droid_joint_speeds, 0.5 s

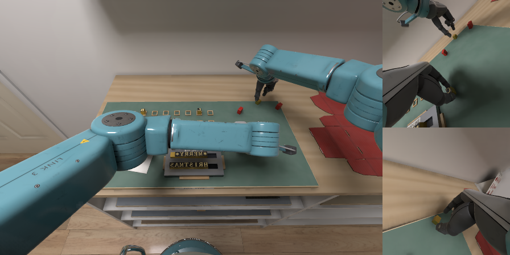R joints 91 22 -104 53 57 -73 95, 673 -291 64, 0 1 -100, 60 -80 0, 18, tips 15 24 125, 15 70 125, 6 44 74. L joints 74 -16 -93 76 31 -91 95, 444 -157 40, 0 0 -100, -100 -5 0, 6, tips 15 -31 124, 15 -61 126, 6 -43 74. Torso joints 311. Base. Head 0 52. Camera 143 0 519, 62 0 -78, 0 -100 0

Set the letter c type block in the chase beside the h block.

[0.00, 0.00, 0.00, 0.00, 0.00, 0.00, 0.00, 0.81, 0.000, 0.000, 0.000, 0.000, 0.000, 0.000, 0.000, 0.000, 0.000, 0.07, 0.01, 0.08, 0.10, 0.05, -0.11, -0.02, 1.00, 0.002, -0.011, -0.004, 0.002, 0.007, -0.003, 0.000, 0.000, -0.008, 0.000, 0.000, 0.000, 0.000, 0.00, 0.00]
